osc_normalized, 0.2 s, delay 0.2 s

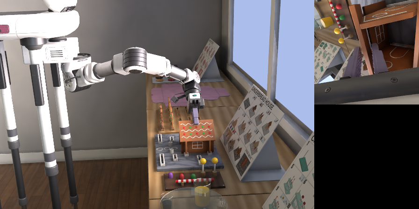R 756 -132 937, 1 -71 -71, -1 71 -71, 20. Base. Camera 589 -1731 1529, 0 95 -30, 100 -1 -4

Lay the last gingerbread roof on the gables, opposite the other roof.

[0.002, 0.204, 0.123, 0.049, -0.007, -0.069, 0.56, 0.000, 0.000, 0.000]
